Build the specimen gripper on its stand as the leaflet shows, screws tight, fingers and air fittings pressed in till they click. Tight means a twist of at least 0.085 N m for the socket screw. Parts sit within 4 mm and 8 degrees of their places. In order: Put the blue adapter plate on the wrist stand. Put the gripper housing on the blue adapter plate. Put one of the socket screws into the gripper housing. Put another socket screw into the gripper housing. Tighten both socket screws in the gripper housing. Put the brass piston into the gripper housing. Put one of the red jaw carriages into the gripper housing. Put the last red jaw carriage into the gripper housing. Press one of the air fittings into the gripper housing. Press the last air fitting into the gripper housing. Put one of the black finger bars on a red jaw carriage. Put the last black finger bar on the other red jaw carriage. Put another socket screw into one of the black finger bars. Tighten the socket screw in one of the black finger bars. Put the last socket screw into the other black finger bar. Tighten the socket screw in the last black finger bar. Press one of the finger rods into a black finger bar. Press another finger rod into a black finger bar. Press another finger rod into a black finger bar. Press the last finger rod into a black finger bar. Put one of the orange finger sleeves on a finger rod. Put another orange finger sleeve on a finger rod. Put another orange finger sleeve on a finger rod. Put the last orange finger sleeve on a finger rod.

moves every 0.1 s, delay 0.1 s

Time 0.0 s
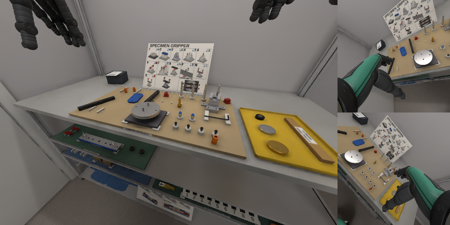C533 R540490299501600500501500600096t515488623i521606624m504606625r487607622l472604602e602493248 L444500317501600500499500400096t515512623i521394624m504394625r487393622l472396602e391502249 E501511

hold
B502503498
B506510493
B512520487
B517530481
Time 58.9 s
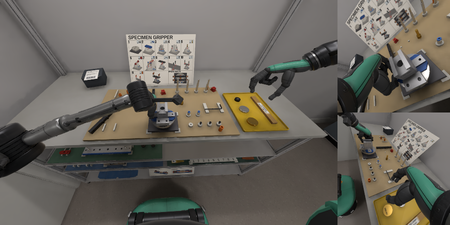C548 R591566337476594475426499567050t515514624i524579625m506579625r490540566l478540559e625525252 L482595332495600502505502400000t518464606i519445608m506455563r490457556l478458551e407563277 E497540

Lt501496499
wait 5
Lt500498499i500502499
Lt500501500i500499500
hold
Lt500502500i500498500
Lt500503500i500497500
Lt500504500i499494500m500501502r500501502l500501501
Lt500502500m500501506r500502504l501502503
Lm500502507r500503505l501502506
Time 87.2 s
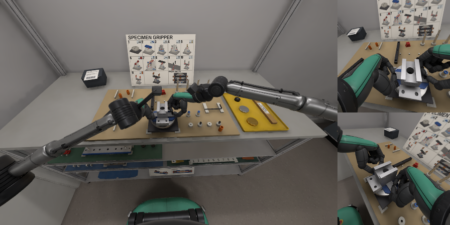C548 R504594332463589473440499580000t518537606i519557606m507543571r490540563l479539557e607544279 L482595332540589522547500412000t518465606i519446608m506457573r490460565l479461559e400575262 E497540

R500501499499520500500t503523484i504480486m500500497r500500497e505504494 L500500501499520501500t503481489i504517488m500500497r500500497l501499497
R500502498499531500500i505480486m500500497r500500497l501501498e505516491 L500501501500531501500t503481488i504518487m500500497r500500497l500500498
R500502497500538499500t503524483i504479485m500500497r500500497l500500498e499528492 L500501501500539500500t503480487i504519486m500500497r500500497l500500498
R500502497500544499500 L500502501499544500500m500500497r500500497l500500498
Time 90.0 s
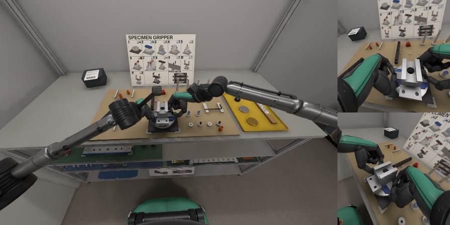C548 R504594332463589473440499580000t517535606i519555608m507544574r490540566l479539559e607548278 L482595332540589522548500412000t517465606i519446607m506457573r490460565l479461559e401577261 E497540

R500500499500504500500m500500497r500500497l501501497 L500499500500504500500t504477484m500500497r500500497l501499497
R501500498500516500500t502516490i503485489m500500497r500500497l501501497e504504494 L500500501500516501500t504476483i505522482m500500497r500500497
R501500497500529500500t501512493i502488492m500500497r500500497e505515489 L501501502499529500500m500500497l500500498
R501501497500537500500t502512492i502487491m500500497r500500497l500500498 L501501502499538500500m500500497r500500497l500500498
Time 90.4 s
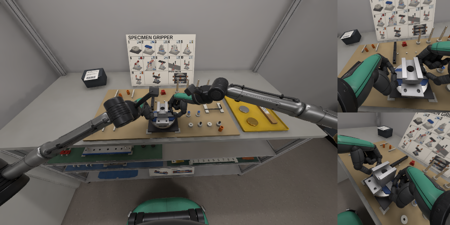C548 R505594332460589480454499589000t517536606i520556608m507544570r490540562l479540555e608548277 L482595332542589515533500405000t517464606i519446608m506456569r490460561l479460555e399575260 E497540

R501501497500542500500t502515491i502485489m500500497r500500497l500500498 L501501501500543500500
R501500497500545500500t503518488i502482486m500500497l500500498 L501501501500545500500i505523482m500500497r500499497l500499498
R500500497500547500500t503520487i503480485m500500497r500501497l500501498 L501501501500545500500
R500499498501537500500t503521485i504479483m500500497l500501498 L501501500500536499500m500500497r500499498l500499498
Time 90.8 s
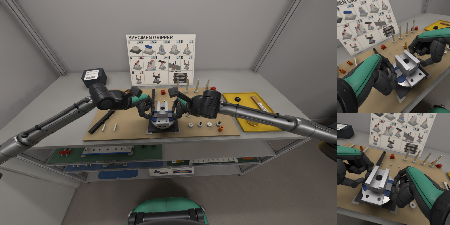C548 R505594332455589506514500599000t518536606i519556608m507544566r491540559l479540553e606556276 L482595332543589486470499404000t517464607i519446608m506456566r490460558l478460553e391566259 E497540

R500499499501519500500i504479484 L501501499501518499500
R500500499t502512493i502489492 Lt502487492i503513492m500500499
R500500498t500500499i501500500m500500502r500499501l500499501 L500501496500501500500t500500499i500501500m500500501r500500501l500500501
Rt500499500i500501500m500500502 L499501496t500501500i500499500
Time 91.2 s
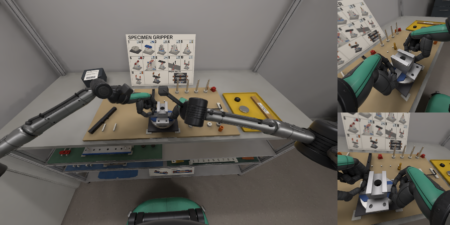C548 R505594332458589519539499592000t518536606i519556608m507544563r491541557l479541551e598561280 L482595332539589477448501414000t517464607i519446608m506456564r490459557l478459551e393565262 E497540

R499499498500501500500t500498500i501502500r500500501 L499501496499501500500t500502500i500498500
R499499498t500497500i500503500 Lt500503501i500498500m500500501
Rt500497500i500503500 Lt500504500i500498499
R500500500500490500500t500499500 L500502498500490501500i499496499m500500504r500500502l501501502
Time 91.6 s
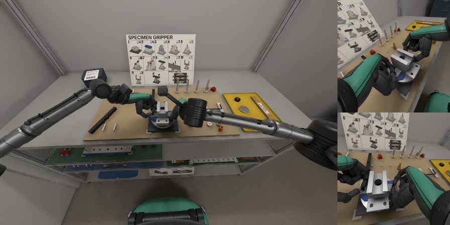C548 R505594332458589519540499592002t518534606i519559608m507544565r491540558l478540552e598562281 L482595332539589477448501415002t517466607i518442609m506456565r490459558l478459553e392565262 E497540

R501500502499472500500 L500502497499473501500t500501500i499496499m500500506l501502503
R502500502499459500500 L500500496500460500500i500496500m500500506r500501506l500501502
R502499502500455500500i500501500m500500503r500500502l500500502 L501499496501456500500i500499500m500500505l500500502
R501498502500456501500i499501500m500499505r500500503l500500503e515476495 L501499497501456500500t501500500i500501500m500500502r500500504l500500502
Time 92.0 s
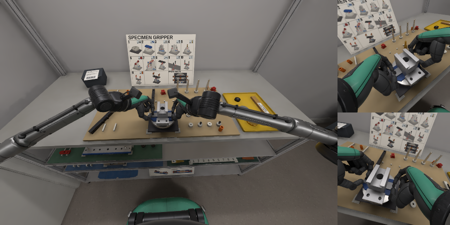C548 R504595331455590498497500600004t518533606i519560608m507544565r491540558l478540552e605557276 L481596331545589494488500401006t517467607i518437608m506457572r490460562l478461555e390565258 E497540

R500498503500458502500r499500503 L501499499501458500500m500500502r500500502
R500498504500462502500t500501500m499500506r499500506l501499506 L501499500500461500500t500498500r500500502l501501503
R499497504501475502500t500504501 L501499500500474500500t500495500i501505500
R499497503 L500499501t500496500
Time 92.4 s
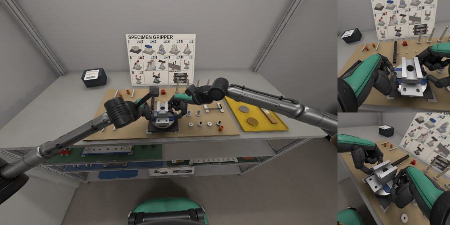C548 R505594331463589474443500582003t518534606i518561608m506543572r490540564l479539558e608550276 L482595331541589520544500410004t517466607i518439608m506457574r490460566l479461558e398574260 E497540

R499499501m500500501 Li500505500
Rt500502500 Lt500503500i500505500
Rt500501498i500495498l500500499 Li500505500
Rt501509493i502487493m500500497r500500497l500500498 Lt500502500i500503500
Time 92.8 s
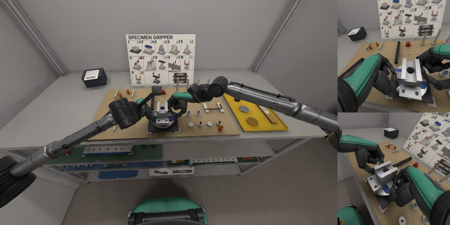C548 R504594332463589473440499580000t518537607i518561608m506543574r490540566l479539560e607550277 L482595332540589522548500412000t517465607i519445608m507457574r490460566l479461559e401576262 E497540

Rt502518487i504481488l500500497 Lt501496498i501503498m500500499r500500499
R500500500500502500500t503521485i504482487m500500497r500500497l501500497 L500500500500502500500m500500498r500499498l500499499
R501500499500514499500t503523484i504480486m500500497r500500497 L500500500500514500500t501495498i501504498
R501500498500528499500m500500497r500500497l501501498e505511490 L500501501500529500500t500495498m500500498r500500498l500499498
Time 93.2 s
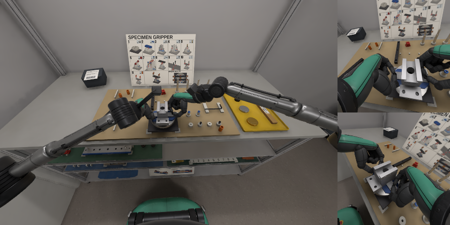C548 R504594332462589475443499582000t519537606i519557606m506543571r490540563l479539557e607550277 L481595332540589520544500410000t518465606i519446608m507457573r490459565l479461558e401576262 E497540

R500500498500537500500m500500497r500500497l500500498e500522490 L500501501500538500500t500495498i501505497r500500498
R500501497500543500500t502523483i504480486m500500497r500501497l500500498 L501501501500542500500t500494497i501506496m500500498r500500498
R500501497500545500500m500500497r500501497l500500498 L501501502500545500500i501507496l500500499
R500501498500546500500 L501501502500546500500t501494497i501509495r500500499
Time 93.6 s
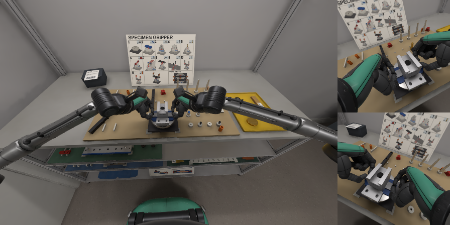C548 R505594332455589498496500600000t519537607i519556607m506543567r490540559l479539554e607557274 L482595332544589495489500401000t517464606i519445608m507457571r490459563l479460557e392568258 E497540

R500500498501539500500m500501497r500501498l500501498 L501500501500537499500
R500500499501521500500 L500500500500520499500
Rt501514491i502488493m500500499 Lt500496498i501506497
R500500499t500501499i500499499m500499502r500499501l500499501 L499500497t500499500i500501500
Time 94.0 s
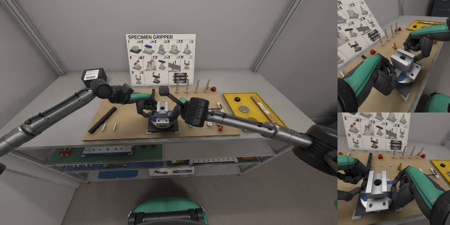C548 R505594332458589518538499592000t518537607i519556607m506544563r490541557l478540552e598565278 L482595332539589476448500414000t518464606i519445608m507457570r490459562l478460556e392564262 E497540

R499500499499501499500t500499500i499501500 Lt500501500i500499500
Rt500498500i498502500 L499501497500501500500t500503500i500499499
R500501499500500500500t500497500i499502500 Lt500504500i500498499
Rt500497500i500503500 Lt500504500i500498499
